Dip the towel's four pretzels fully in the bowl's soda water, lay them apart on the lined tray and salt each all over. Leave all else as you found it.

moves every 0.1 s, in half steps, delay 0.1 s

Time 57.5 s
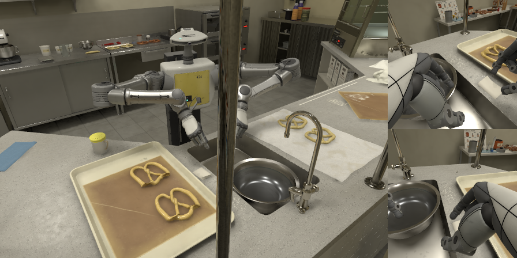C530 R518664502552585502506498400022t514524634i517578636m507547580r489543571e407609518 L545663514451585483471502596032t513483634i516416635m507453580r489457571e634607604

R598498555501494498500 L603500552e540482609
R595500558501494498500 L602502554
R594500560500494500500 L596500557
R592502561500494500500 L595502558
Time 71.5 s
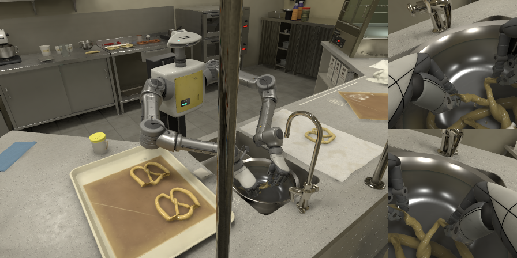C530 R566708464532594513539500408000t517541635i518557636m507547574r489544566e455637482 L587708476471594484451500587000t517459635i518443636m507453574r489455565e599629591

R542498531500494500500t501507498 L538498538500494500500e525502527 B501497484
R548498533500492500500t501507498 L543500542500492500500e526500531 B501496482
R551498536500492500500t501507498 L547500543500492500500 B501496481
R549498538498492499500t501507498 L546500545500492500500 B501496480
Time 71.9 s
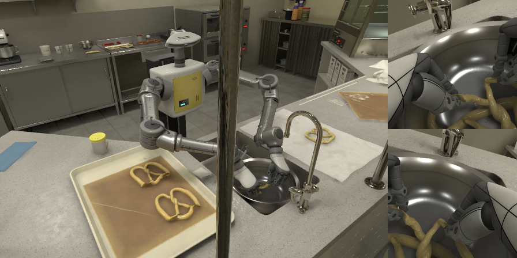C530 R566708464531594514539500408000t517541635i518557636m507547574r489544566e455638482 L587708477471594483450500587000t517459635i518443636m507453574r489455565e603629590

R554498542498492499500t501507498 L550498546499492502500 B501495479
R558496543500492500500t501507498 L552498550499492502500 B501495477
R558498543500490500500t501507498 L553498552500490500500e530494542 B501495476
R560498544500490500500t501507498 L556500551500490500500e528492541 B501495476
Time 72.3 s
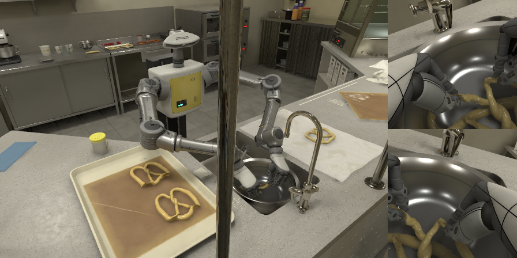C530 R566708465531594513538500408000t517541635i518557636m507547574r489544566e455640484 L587708477471594483451501587000t517459635i518443636m507453574r489455565e607629590

R563498544498490499500t501507498 L558500553500490500500e530500542 B501495476
R564496545498490499500t501507498 L558500555502490501500 B502495475
R563500547500490500500t501507498 L558498555502490501500 B502495474
R563498547500490500500t501507498 L559498554500490500500 B501494474
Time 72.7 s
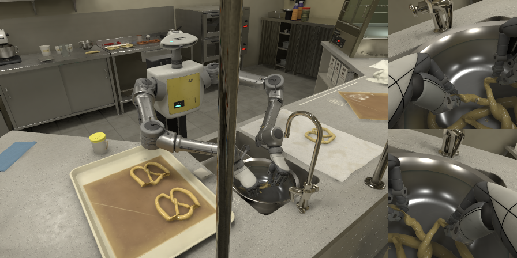C530 R566708465531594513539500408000t517541635i518557636m507547574r489544566e455641486 L587708477470594483450500587000t517459635i518443636m507453574r489455565e611628589

R563498547500490500500t501507498 L559500554500490500500 B501494475
R563496547500490497500t501507498 L558498555500490500500e526492546 B501494475
R563498547498490499500t501507498 L558498555501490498500e524492545 B501495474
R563498544500490500500t501507498 L558498553501490498500e523494547 B501495474
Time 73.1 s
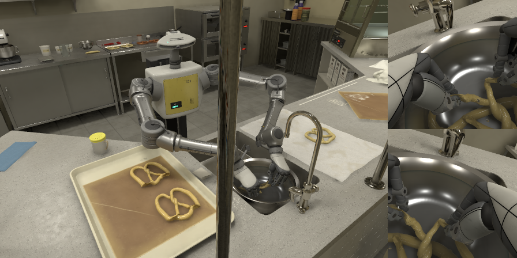C530 R566708465531594513539500408000t517541635i518557636m507547574r489544566e455641489 L587708477471594482450501587000t517459635i518443636m507453574r489455565e612628589

R561498545500490500500t501507498 L556498551502490501500e523500547 B502495475
R558498543498490499500t501507498 L555500550502492501500e521496542 B502495476
R557500541498492499500t501507498 L553500549500492500500e521496542 B501495477
R555496540500492497500t501507498 L549498548500492500500 B501495478
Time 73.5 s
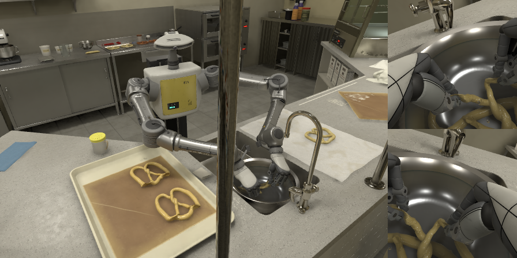C530 R566708465531594513539500408000t517541635i518557636m507547574r489544566e455643492 L588708477470594483450500587000t517459635i518443636m507453574r489455565e614627587

R552496540501492498500t501507498 L547498549500490500500 B501495479
R548496536500492500500t501507498 L544498544500492500500 B501496479
R545500534500492500500t501507498 L543498540500492500500 B501496480
R543498532498492499500t501507498 L539498537500494500500 B501496482
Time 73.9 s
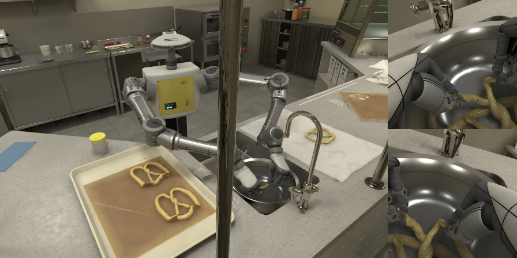C530 R566708465531594513539500408000t517541635i518557636m507547574r489544566e456643497 L587708477470594483451500587000t517459635i518443636m507453574r489455565e614626587

R540498530498494499500t501507498 L536498534500494500500 B501496484
R536496529498494499500t501507498 L533498532501494498500e510492525 B501497485
R532498525500494500500t501507498 L529498531500494500500e506492518 B501497486
R527498524t501507498 L526498525500496500500e507496519 B500498488
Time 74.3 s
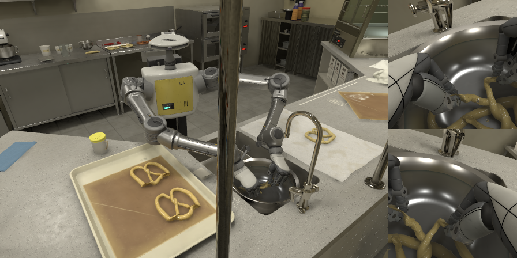C530 R566708465531594513539500408000t517541635i518557636m507547574r489544566e456643500 L587708477471594483450500587000t517459635i518443636m507453574r489455565e614624586

R523498520501496498500t501507498 L523500522500496500500e505498515 B500498490
R518498516t501507498 L518498519e504500511 B500498491
R514496512498498499500t501507498 L514494515500498500500 B501498493
R509498511498498499500t501507498 L509498511500498500500 B500499495
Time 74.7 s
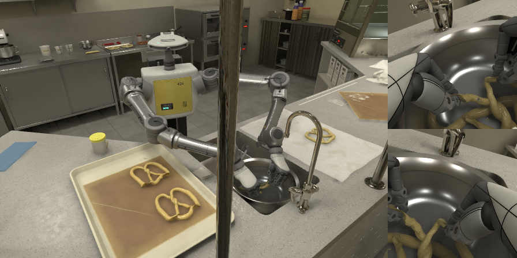C530 R566708465532594514539500408000t517541635i518557636m507547574r489544566e456644502 L587708477470594483451500587000t517459635i518443636m507453574r489455565e614624586

R505498507t501507498 L505498507500498500500 B500499497
Rt501507498
R499496504t501507498 L497498503
R497498503t501507498
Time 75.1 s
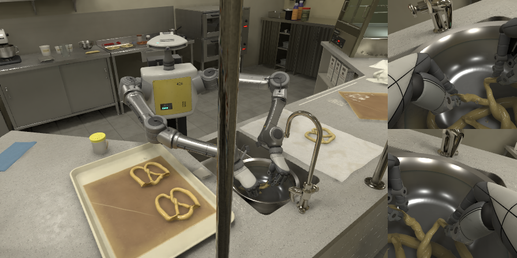C530 R566708464532594513539500408000t517541635i518557636m507547574r489544566e456644503 L587708477470594483451500587000t517459635i518443636m507453574r489455565e614624586

Rt501507498
Rt501507498
Rt501507498
Rt501507498
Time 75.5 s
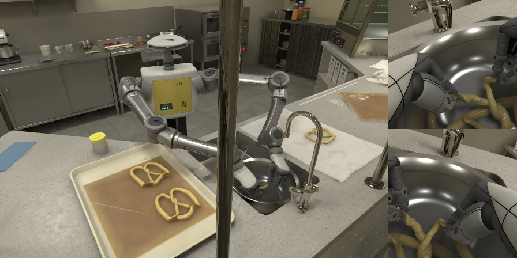C530 R566708465532594513539500408000t517541635i518557636m507547574r489544566e456644503 L587708477470594483451500587000t517459635i518443636m507453574r489455565e614624586

Rt501507498
Rt501507498
Rt501507498
Rt501507498
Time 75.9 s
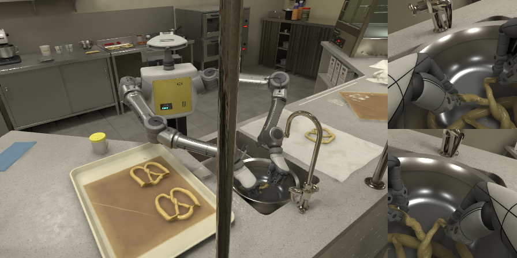C530 R566708465532594513539500408000t517541635i518557636m507547574r489544566e456644503 L587708477470594483451500587000t517459635i518443636m507453574r489455565e614624586

R491480511t501507498 L492480509
R478442529t501507498 L481442525499500502500
R466402539501500498500t501507498 L472402539
R462374547503500497500t501507498 L466376545499502502500
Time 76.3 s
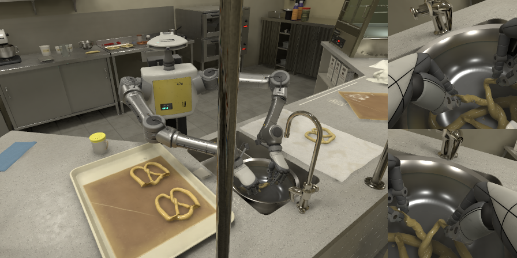C530 R565704467532594513539500408000t517541635i518557636m507547574r489544566e453641500 L586704479470594483450500587000t517459635i518443636m507453574r489455565e614621588

R466356542503500497500t501507498 L470356540499502504500e499414547
R477338533503500497500t501507498 L478338531498500506500e494408550
R483322525504500495500 L485322527498500506500
R486310522504500495500 L487312524498502506500
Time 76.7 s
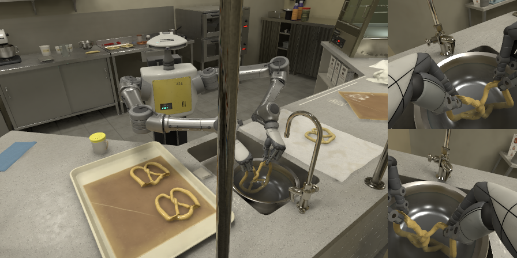C530 R559676475535593514538499407000t517541635i518557636m507547574r489544566e443625495 L580676486468593481451501587000t517459635i518443636m507453574r489455565e615604599

R464316514502502494500e472416499 L466316515499504507500
R423334500502506494500 L423334497500506506500
R369376471502514494500t501507498 L368374473499508504500e470446437
R316434444504520495500 L315432445499512502500e458456384
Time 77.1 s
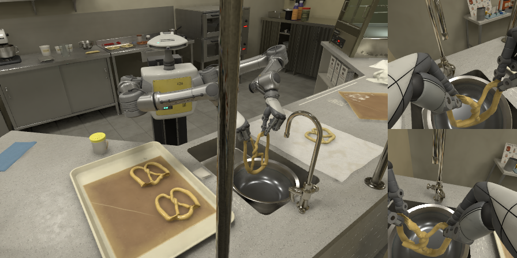C530 R548636477540591514534499406000t517541635i518557636m507547574r489544566e428604493 L570637488463591480453500588000t517459635i518443636m507453574r489455565e610588602

R283478426503524497500t501507498 L284478429499516502500e442468347
R273500423503526500500t501507498 L275498424500518503500e423478333
R276500425503528500500t501507498 L278498426499516504500e403484334
R278498429501528498500t501507498 L280496431497516503500e382490340
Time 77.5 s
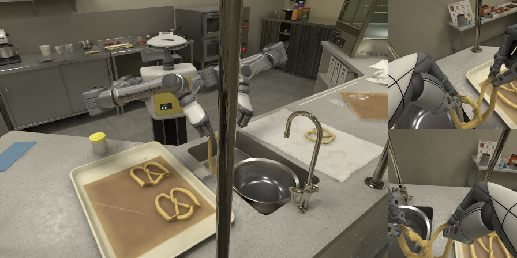C530 R511632463544590508520499402000t517541635i518557636m507547574r489544566e398604492 L532632476460590484461500592000t517459635i518443636m507453574r489455565e600583578

R278496429501526498500t501507498 L280494431497516503500e364496348
R275498427500526500500t501507498 L278496429497516503500e345502361
R276500425500526500500t501507498 L278498426496516505500e331512377
R279500425501528498500t501507498 L281498426496516505500e318522395
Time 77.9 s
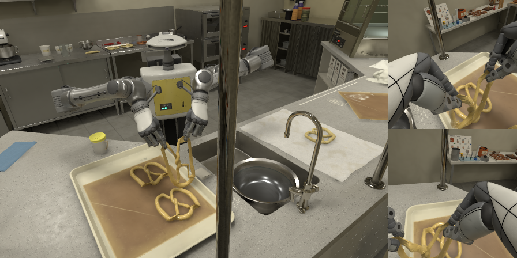C530 R460632446546589499498499400000t517541635i518557636m507547574r489544566e355607508 L481632459457590489474499596000t517459635i518443636m507453574r489455565e563581541

R291508430501526498500t501507498 L291506430496516505500e314532415
R311526440500524500500t501507498 L311524437496514505500e319548433
R354558461499518502500t501507498 L354556458496510505500e359564452
R417592492499510502500t501507498 L420592489e427572466
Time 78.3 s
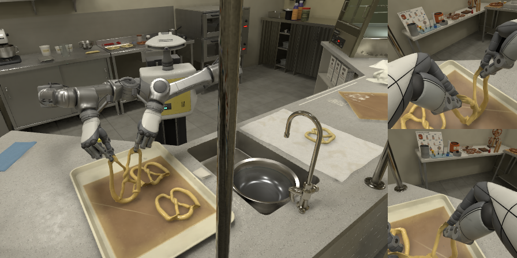C530 R422634432547588492483500402000t517541635i518557636m507547574r489544566e341608521 L442634447455589494484499599000t517459635i518443636m507453574r489455565e535586529

R462610523t501507498 L465612520e477572475
R474606549t501507498 L475606544e490562481
R463594564t501507498 L465596559
R454588568t501507498 L455588567
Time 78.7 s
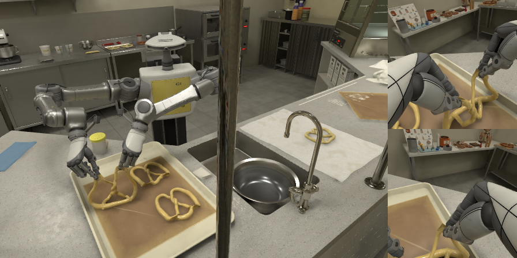C530 R409655434546588490478500402000t517541635i518557636m507547574r489544566e333611530 L429655449454588494485499599000t517459635i518443636m507453574r489455565e526598524

R452584567t501507498 L454584566
R458578561t501507498 L458580561e471552491
R463570558t501507498 L463572558e468544494
R466562555t501507498 L466562555
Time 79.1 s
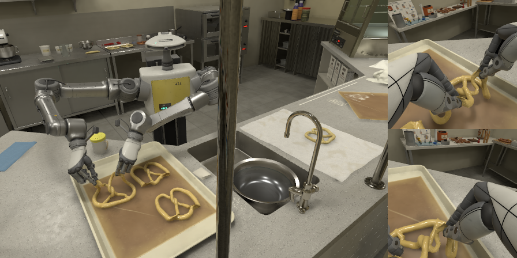C530 R399673448546588489478499402000t517541635i518557636m507547574r489544566e326609542 L419673462454588493485500599000t517459635i518443636m507453574r489455565e522609522

R464558554t501507498 L467558553
R465554552t501507498 L465554552
R472544545t501507498 L472544542
R486522525t501507498 L485522524
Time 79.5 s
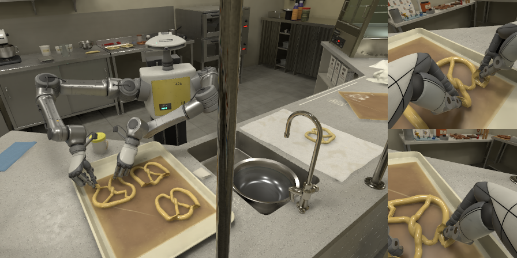C530 R391686458546588489478500402000t517541635i518557636m507547574r489544566e323607550 L412686472453588493485500599000t517459635i518443636m507453574r489455565e516618521

Rt501507498 L498506509
Rt501507498
Rt501507498
Rt501507498
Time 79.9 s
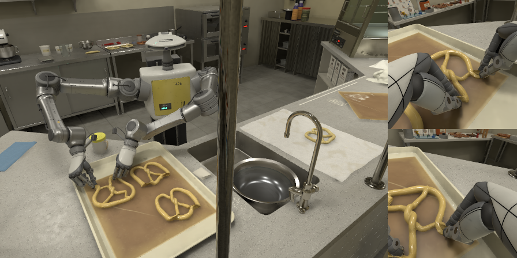C530 R390689461546588490478500402000t517541635i518557636m507547574r489544566e322606551 L410689475453588493485500599000t517459635i518443636m507453574r489455565e514621521

Rt501507498
Rt501507498
Rt501505498i501494498 Lt501493498i501506498
Rt500498499i500503500m500500503r500500502 Lt499501499i499497500m500500502r500501502
